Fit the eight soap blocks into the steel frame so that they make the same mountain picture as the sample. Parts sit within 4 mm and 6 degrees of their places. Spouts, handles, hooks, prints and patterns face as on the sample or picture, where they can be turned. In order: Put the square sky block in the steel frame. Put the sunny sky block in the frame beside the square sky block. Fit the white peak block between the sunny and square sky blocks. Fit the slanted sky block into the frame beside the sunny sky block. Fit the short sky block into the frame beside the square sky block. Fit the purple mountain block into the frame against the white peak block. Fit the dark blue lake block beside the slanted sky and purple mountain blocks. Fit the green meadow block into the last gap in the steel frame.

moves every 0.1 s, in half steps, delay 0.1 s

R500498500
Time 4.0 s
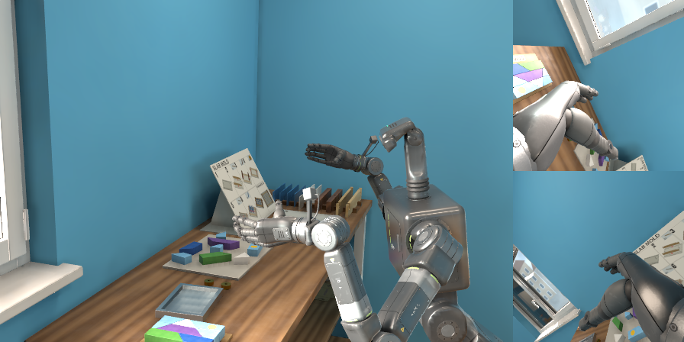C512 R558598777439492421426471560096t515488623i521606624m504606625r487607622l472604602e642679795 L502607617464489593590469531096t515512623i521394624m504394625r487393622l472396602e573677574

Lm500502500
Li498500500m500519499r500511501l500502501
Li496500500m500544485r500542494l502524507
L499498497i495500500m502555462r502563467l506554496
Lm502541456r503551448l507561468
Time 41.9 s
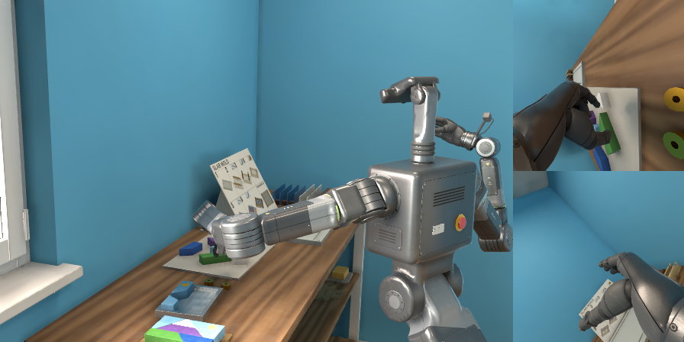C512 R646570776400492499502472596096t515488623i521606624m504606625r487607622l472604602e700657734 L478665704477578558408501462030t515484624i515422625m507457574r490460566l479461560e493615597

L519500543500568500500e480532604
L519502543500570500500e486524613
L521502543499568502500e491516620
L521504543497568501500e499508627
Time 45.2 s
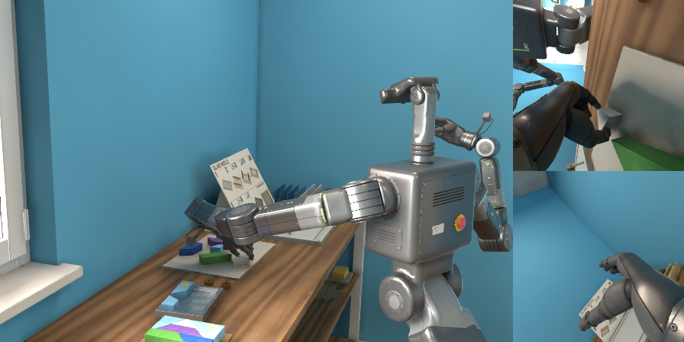C512 R646570777400492499502472596096t515488623i521606624m504606625r487607622l472604602e700657734 L491675725534578553416500554024t515480624i515426625m507457574r490460566l479461560e494625652

Li500505500
Lt499500500i500501500
L501498498t500495499i500506499r500500499l500500499
Lt501489498i501511497m500500497r500500497l500500498
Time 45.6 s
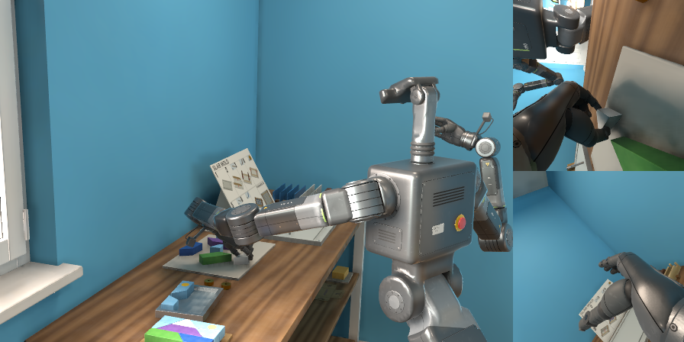C512 R646570777400492499502472596096t515488623i521606624m504606625r487607622l472604602e700657734 L491676725534578553416500554020t515478625i515430626m507457574r490460566l479461560e494626652

L498496499t502485497i502514496l501500497
L498494499t501486497m500500497r500500497
L500486500t501485497i502514497m500500497r500500497l501499497
L501466498m500500497r500500497
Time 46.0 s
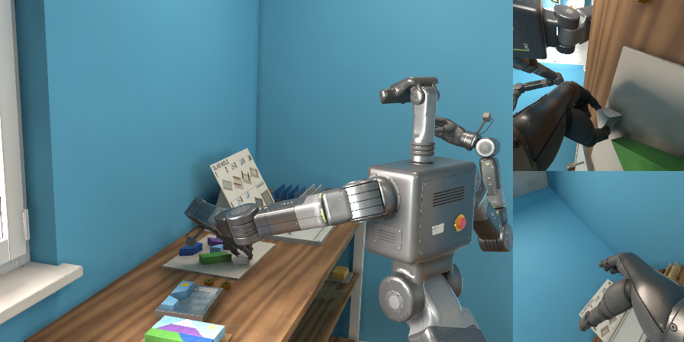C512 R646570777400492499502472596096t515488623i521606624m504606625r487607622l472604602e700657734 L491675725534578553416500554018t515477624i515432625m507457571r490460563l479461557e494625652

L498446495500496500500m500500497r500500497l500500498
L490440478500476500500m500500497r500500497l500500498
L484446461500454500500e472484389
L478462443501438498500m500500497r499499498l500499498
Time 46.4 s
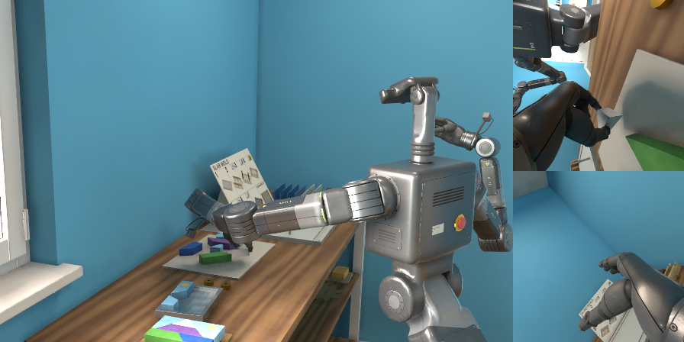C512 R646570777400492499502472596096t515488623i521606624m504606625r487607622l472604602e700657734 L490667724531578554413500550018t515477624i515431625m507457567r491460559l479461554e492623647

L478478439501434498500
L478494439501432498500
L476496442500430500500m500499498r500499499l500499499
L478498443500430500500
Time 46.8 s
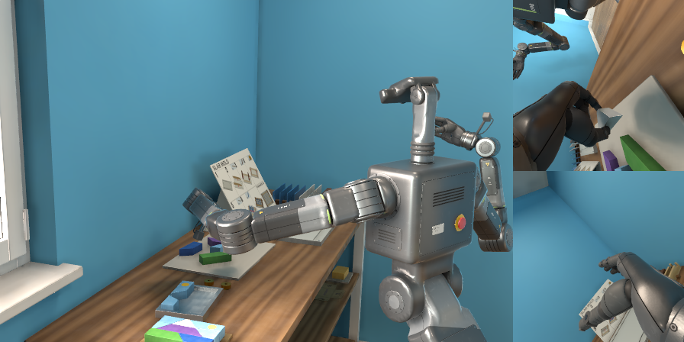C512 R646570776400492499502471596096t515488623i521606624m504606625r487607622l472604602e700657734 L485662713505578562400500508018t515477624i515431625m507457564r490459557l479460552e489621619

L475498444500430500500
L477500445503430499500m500499500r500499499l500499499
L477500447502432501500
L476500449500432500500
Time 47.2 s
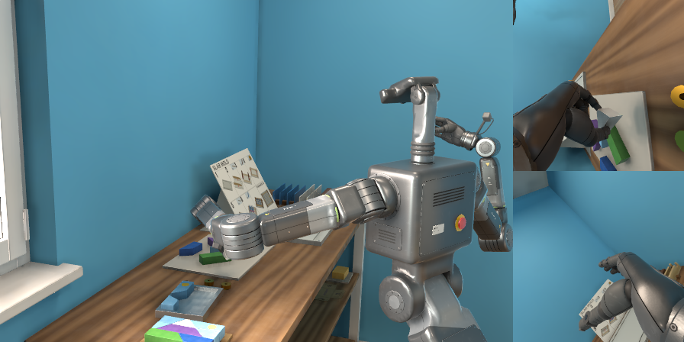C512 R646570776400492499502471596096t515488623i521606624m504606625r487607622l472604602e700657734 L479662702476578558407500462019t515477624i515431625m507456563r490458557l478459551e493615597

L475498451500432500500
L476498453500434500500
L478498458500440500500
L479500463500444500500
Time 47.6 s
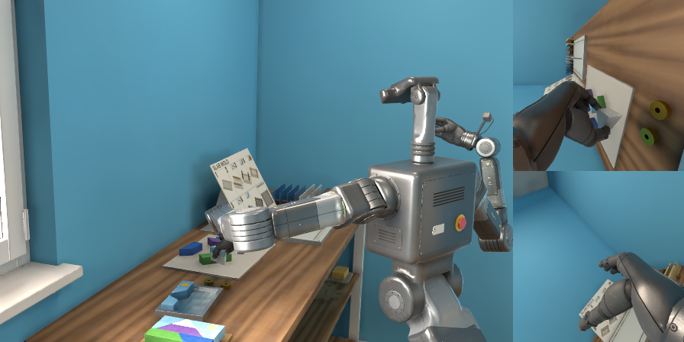C512 R646570776400492499502471596096t515488623i521606624m504606625r487607622l472604602e700657734 L474662691453578541434499425019t515477624i515431625m507455563r490458556l478458551e499606583

L479500463501446498500
L479500463500446500500
L476500460500442500500
L472500458500436500500
